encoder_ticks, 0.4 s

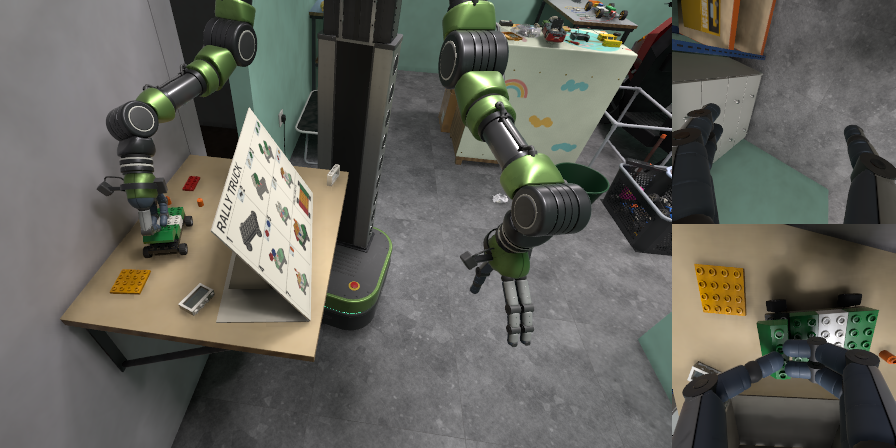R joints 5 20 66 28 -53 136, 650 -226 78, 2 1 -100, -87 -49 -3, 0, tips 0 -9 129, 12 8 131, -12 7 130. L joints 28 38 44 0 -101 0, 618 500 105, 31 16 -94, -83 -43 -34, 126, tips 0 75 145, 12 -74 147, -12 -74 147. Torso joints 800. Base. Camera 1073 328 662, -69 -22 -69, -34 94 4
2104,2274,2800,2363,1445,3590,0,0,-9,129,12,8,131,-12,7,130,2361,2475,2552,2049,894,2046,126,0,75,145,12,-74,147,-12,-74,147,800,0,0,2048

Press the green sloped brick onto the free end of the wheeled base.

2109,2273,2776,2389,1471,3559,0,0,-5,127,12,4,129,-12,6,130,2361,2475,2551,2049,894,2046,126,0,75,145,12,-74,147,-12,-74,147,800,0,0,2048
